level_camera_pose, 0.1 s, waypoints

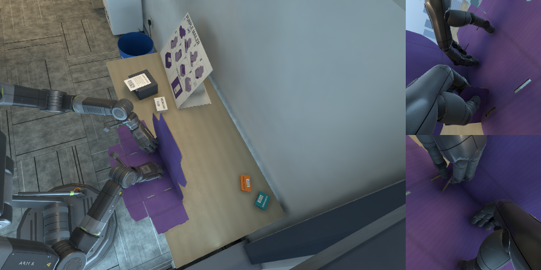R -92 1065 398, -1 100 1, 78 0 62, 68, tips 13 5 124, 22 86 125, 5 90 125, -12 91 122, -27 90 109. L -99 1046 530, 37 92 14, -46 5 88, 0, tips 20 -52 118, 16 -62 126, 4 -57 124, -12 -51 120, -26 -55 109. Base. Camera 1862, 12 86 50, 99 -14 0
R477766350499600501578500562068t500500500i500500500m500500500r500500500l500500500 L475761382537592514454505588000t500500500i500500500m500500500r500500500l500500500 B500500500

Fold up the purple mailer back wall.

R477770348498600498579503561070t501499500i499503500m499500501l500502499 L474766382535593513453505588001t500481489i503524490m500509496r500501499l499500500
